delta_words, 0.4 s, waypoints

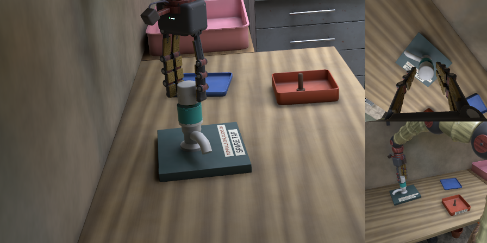R -27 408 1128, -1 100 -1, -72 0 69, 58. Camera 559, -4 39 92, 100 9 0

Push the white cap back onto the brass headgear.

R right 0 tipaway 0 close 45
